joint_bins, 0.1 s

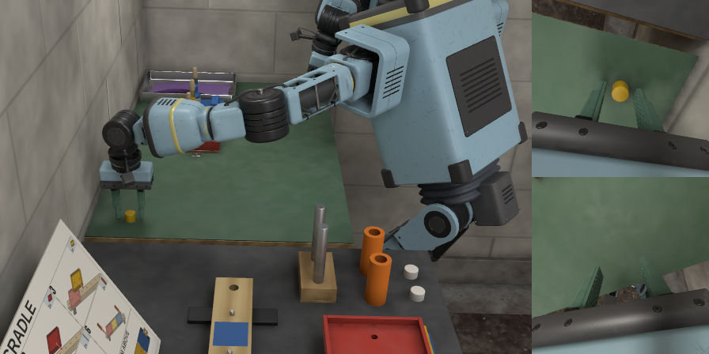R joints 120 -9 -85 111 -100 92 -95, 300 141 141, 21 15 -97, 57 -82 0, 54. L joints 119 97 -106 67 -86 78 -77, 297 764 22, -1 1 -100, 73 69 0, 41. Torso joints 409. Base. Camera -816 1535 898, 58 -64 -50, -73 -68 3

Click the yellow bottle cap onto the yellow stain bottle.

128 128 128 128 128 128 128 126 128 128 128 128 128 127 128 94 128 128 128 128
